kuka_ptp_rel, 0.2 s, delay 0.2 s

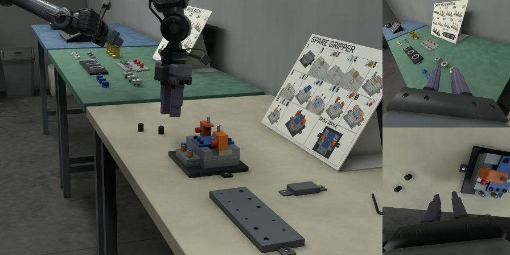R joints 105 28 -122 95 -68 14 -44, 497 -187 99, -7 -3 -100, 32 -95 1, 29. L joints 48 76 -76 124 17 -95 -108, 496 477 190, 57 73 -38, 66 -68 -32, 29. Torso joints 437. Base. Camera 91 -1489 455, 32 90 -28, 94 -33 2

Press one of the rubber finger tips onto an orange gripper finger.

R: PTP_REL {A1 -2.28, A2 -4.89, A3 0.76, A4 -2.39, A5 1.67, A6 -2.08, A7 -0.78}
